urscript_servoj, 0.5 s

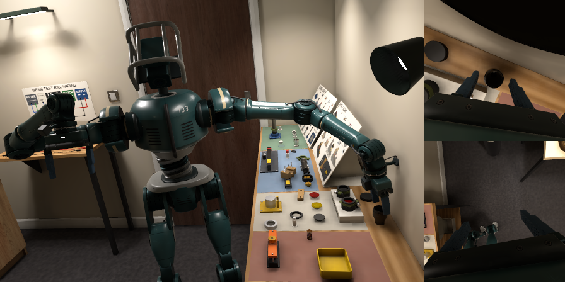R joints 102 73 -64 127 -79 110 -118, 355 -308 362, 28 -4 -96, -14 -99 0, 110. L joints 72 72 -88 57 -96 71 -113, 435 653 72, 2 17 -98, 99 -17 -1, 66. Torso joints 435. Base. Camera 1310 21 723, -94 10 -34, 15 98 -14
servoj([1.7719, 1.2824, -1.1178, 2.2138, -1.3840, 1.9163, -2.0580]) # right
rq_move(0) # right
servoj([1.2575, 1.2641, -1.5373, 0.9976, -1.6762, 1.2312, -1.9679]) # left
rq_move(101) # left
set_torso([0.435])
set_base([0.000, 0.000, 0.0000])

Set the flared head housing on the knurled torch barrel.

servoj([1.2004, 1.2360, -1.5461, 0.9657, -1.6577, 1.1678, -1.9665]) # left
set_base([0.000, 0.000, 0.0001])
